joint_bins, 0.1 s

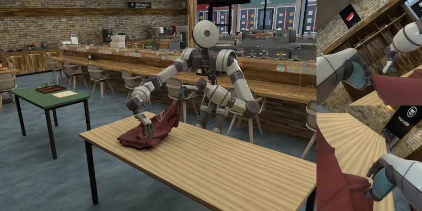R joints 97 14 -71 38 102 -64 -64, 942 -32 108, 0 2 -100, 23 97 2, 43, tips 21 26 153, 30 89 155, 6 90 154. L joints 54 40 -46 140 -14 -73 57, 645 69 318, 69 -10 -71, -71 10 -70, 0, tips 20 -46 153, 30 -64 155, 8 -55 151. Torso joints 450. Base. Camera 2315 1165 909, -75 -59 -30, -61 79 -4

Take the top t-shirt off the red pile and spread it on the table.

127 124 130 120 128 127 121 91 128 128 128 128 128 128 128 128 128 128 128 128 128 128 128 128 1 128 128 128 128 128 128 128 128 128 128 128 128 128
